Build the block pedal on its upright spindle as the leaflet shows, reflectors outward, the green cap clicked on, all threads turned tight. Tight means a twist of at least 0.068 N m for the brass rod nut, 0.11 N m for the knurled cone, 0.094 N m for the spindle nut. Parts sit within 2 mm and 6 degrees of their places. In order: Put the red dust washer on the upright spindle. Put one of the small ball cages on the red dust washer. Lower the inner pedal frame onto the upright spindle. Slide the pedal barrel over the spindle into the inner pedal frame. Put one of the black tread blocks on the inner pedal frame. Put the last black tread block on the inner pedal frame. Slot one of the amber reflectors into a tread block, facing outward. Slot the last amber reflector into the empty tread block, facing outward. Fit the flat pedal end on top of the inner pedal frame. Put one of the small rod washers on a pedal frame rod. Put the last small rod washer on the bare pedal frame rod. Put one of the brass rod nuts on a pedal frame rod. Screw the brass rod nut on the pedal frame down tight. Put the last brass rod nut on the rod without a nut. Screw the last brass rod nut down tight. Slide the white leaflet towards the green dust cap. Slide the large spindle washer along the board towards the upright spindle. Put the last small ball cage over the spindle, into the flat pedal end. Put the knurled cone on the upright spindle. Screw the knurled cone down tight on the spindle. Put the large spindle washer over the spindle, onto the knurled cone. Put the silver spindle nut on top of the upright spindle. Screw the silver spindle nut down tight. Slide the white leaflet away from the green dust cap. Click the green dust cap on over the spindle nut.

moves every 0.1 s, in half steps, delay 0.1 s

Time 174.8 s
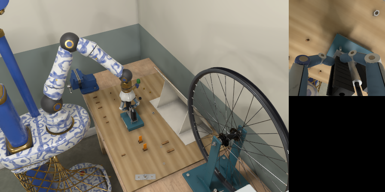C542 R462767522498600506540506408019t500486630i519505632m481507632e401653521

R498512499
R500510500
R501508498
hold
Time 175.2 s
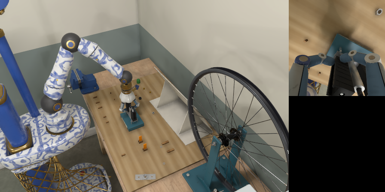C542 R462769522498600506540506408019t500486630i519505632m481507632e402654522

R500500500
Ri490500495
hold
hold
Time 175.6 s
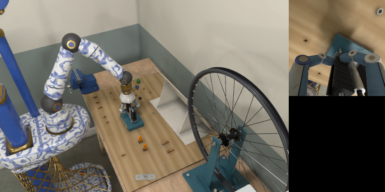C542 R462770522498600506540506408019t500486630i518505632m481507632e402654522

hold
Rt500499500i492499496m508499496
Rt500495501i497502498m503501498
Rt500490503i503505500m498505500
Rt500490503i505506501m496506501
Rt500493502i505507501m496506501
Ri503505501
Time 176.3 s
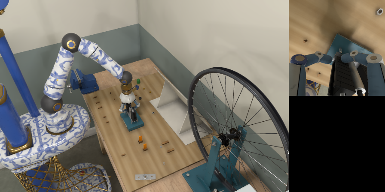C542 R462770522498600506540506408031t500476632i521510632m479511632e402654522

Ri500502500
hold
hold
hold
R500480500m500499500
